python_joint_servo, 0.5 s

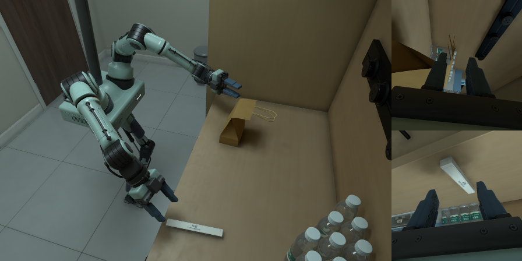R joints 41 35 4 57 11 38 -41, 517 -592 78, 63 -11 -77, 18 98 1, 64. L joints -56 64 -66 94 -16 -56 -45, 624 -37 164, 89 -46 -1, 2 0 100, 34. Torso joints 323. Camera 725 -973 801, -21 70 -68, 96 29 0
right.servo_j([0.715, 0.609, 0.077, 0.991, 0.193, 0.670, -0.722])
right.gripper.move(0.064)
left.servo_j([-0.970, 1.111, -1.150, 1.647, -0.285, -0.972, -0.783])
left.gripper.move(0.034)
torso.move(0.323)

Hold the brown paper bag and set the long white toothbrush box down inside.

right.servo_j([0.717, 0.640, 0.078, 0.952, 0.194, 0.675, -0.726])
left.servo_j([-0.941, 1.129, -1.143, 1.609, -0.287, -0.986, -0.785])
